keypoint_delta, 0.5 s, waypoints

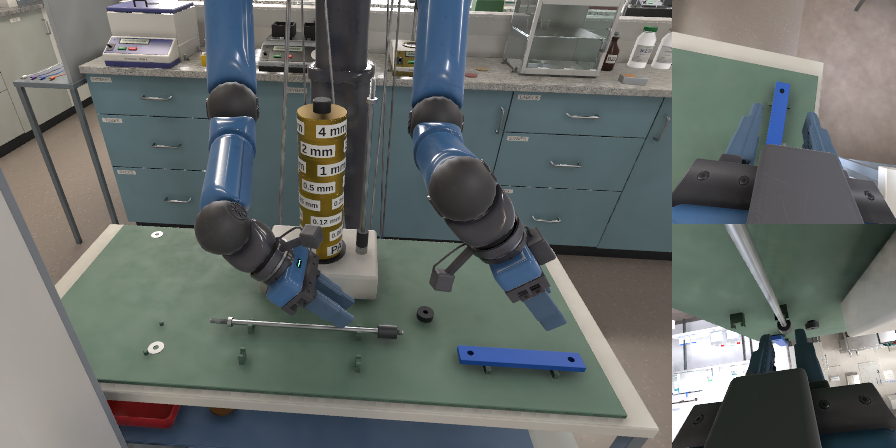R 22 481 479, 76 64 -5, 6 0 100, 26. L 294 409 426, 64 77 -4, -6 -1 -100, 48. Base. Camera 547, 1 56 83, 100 -2 0

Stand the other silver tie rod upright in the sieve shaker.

R499530497502498502500499502 L500501500499500500500499500 B500500500
